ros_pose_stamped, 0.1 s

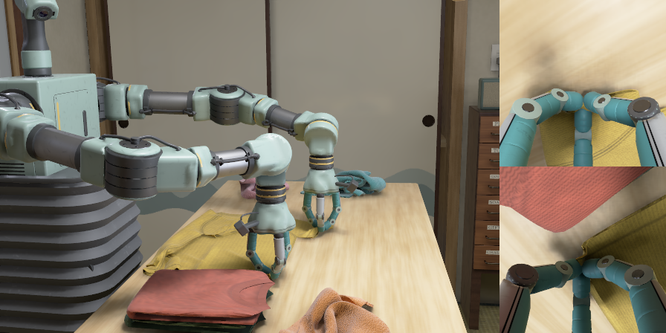R 590 -143 836, 0 0 -100, -50 87 0, 0, tips 0 -9 143, 7 4 143, -7 3 143. L 663 169 838, 0 0 -100, 2 -100 0, 2, tips 0 10 144, 8 -4 143, -8 -4 143. Base. Camera 784 -1279 1290, -20 96 -20, 98 20 -3
right_pose: {position: {x: 0.5902, y: -0.1431, z: 0.8363}, orientation: {x: 0.259, y: -0.966, z: -0.001, w: 0.000}}
right_gripper: {position: 0.0004}
right_thumb: {thumb_x: 0.0000, thumb_y: -0.0089, thumb_z: 0.1435}
right_index: {index_x: 0.0071, index_y: 0.0039, index_z: 0.1427}
right_middle: {middle_x: -0.0072, middle_y: 0.0025, middle_z: 0.1425}
left_pose: {position: {x: 0.6633, y: 0.1692, z: 0.8381}, orientation: {x: 1.000, y: 0.009, z: -0.002, w: 0.000}}
left_gripper: {position: 0.0020}
left_thumb: {thumb_x: 0.0000, thumb_y: 0.0095, thumb_z: 0.1435}
left_index: {index_x: 0.0076, index_y: -0.0038, index_z: 0.1434}
left_middle: {middle_x: -0.0080, middle_y: -0.0040, middle_z: 0.1428}
base: {forward: 0.0000, left: 0.0000, turn_left: 0.000}

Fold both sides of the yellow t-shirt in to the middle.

right_pose: {position: {x: 0.5859, y: -0.1429, z: 0.8510}, orientation: {x: 0.259, y: -0.966, z: -0.001, w: -0.001}}
right_gripper: {position: 0.0097}
right_thumb: {thumb_x: 0.0000, thumb_y: 0.0066, thumb_z: 0.1343}
right_index: {index_x: -0.0138, index_y: -0.0082, index_z: 0.1266}
right_middle: {middle_x: 0.0133, middle_y: -0.0074, middle_z: 0.1269}
left_pose: {position: {x: 0.6556, y: 0.1698, z: 0.8615}, orientation: {x: 1.000, y: 0.022, z: 0.002, w: 0.001}}
left_gripper: {position: 0.0098}
left_thumb: {thumb_x: 0.0000, thumb_y: -0.0067, thumb_z: 0.1334}
left_index: {index_x: -0.0143, index_y: 0.0079, index_z: 0.1271}
left_middle: {middle_x: 0.0130, middle_y: 0.0076, middle_z: 0.1275}
base: {forward: 0.0002, left: -0.0002, turn_left: 0.000}
